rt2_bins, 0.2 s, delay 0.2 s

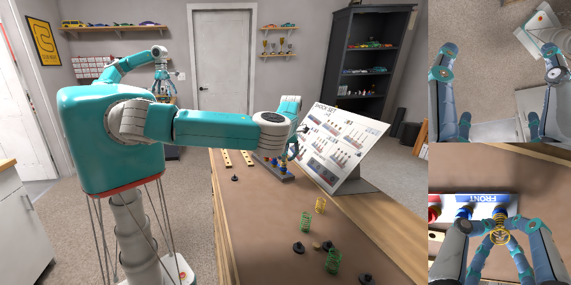R 550 -363 964, -1 0 -100, -90 -43 1, 20, tips 0 -16 122, 17 0 122, 0 17 123, -17 0 122. L 368 329 1179, -1 0 -100, 0 -100 0, 126, tips 0 73 123, 73 0 123, 0 -73 123, -73 0 123. Base. Camera -101 -763 1327, 55 74 -37, 79 -61 -4

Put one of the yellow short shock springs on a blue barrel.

0 127 128 124 128 128 128 244 128 127 128 128 128 128 128 128 128 127 128 128 128 128 128 128 128 128 0 128 128 128 128 128 128 128 128 128 128 128 128 128 128 128
